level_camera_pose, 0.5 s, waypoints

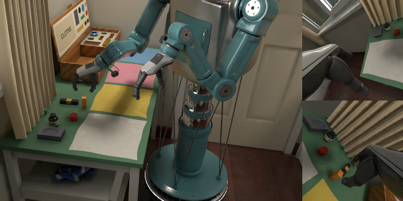R -238 678 1185, -17 97 14, -97 -14 -19, 32, tips 15 13 125, 16 77 126, 6 44 75. L 35 544 971, 0 100 0, 77 0 63, 96, tips 15 12 123, 21 -106 124, 4 -106 125. Base. Camera 1493, 4 52 86, 100 -7 0
R440669546483597514403486481032t500500500i500500500m500500500 L509636493500600500577500563096t500500500i500500500m500500500 B500500500

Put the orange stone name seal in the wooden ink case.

R440673546483598514403486481025t500506499i500495500m500500499
